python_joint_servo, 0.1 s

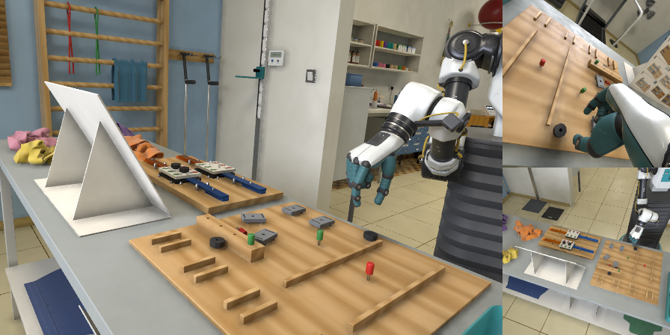R joints 26 -1 100 -21 -91 28, 531 -289 91, 0 0 -100, 82 -57 0, 24, tips 15 20 124, 15 74 125, 6 43 74, -10 40 66, -22 40 59. Torso joints 332. Base. Camera 1264 -148 315, -84 -48 -24, -51 86 7
arm.servo_j([0.445, -0.010, 1.752, -0.369, -1.591, 0.497])
arm.gripper.move(0.024)
arm.move_thumb(0.015, 0.020, 0.124)
arm.move_index(0.015, 0.074, 0.125)
arm.move_middle(0.006, 0.043, 0.074)
arm.move_ring(-0.010, 0.040, 0.066)
arm.move_little(-0.022, 0.040, 0.059)
torso.move(0.332)
base.move(0.000, 0.000, 0.000)

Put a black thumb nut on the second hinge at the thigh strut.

arm.servo_j([0.448, -0.015, 1.748, -0.375, -1.590, 0.496])
arm.move_middle(0.006, 0.044, 0.074)
arm.move_ring(-0.010, 0.041, 0.065)
arm.move_little(-0.021, 0.039, 0.059)
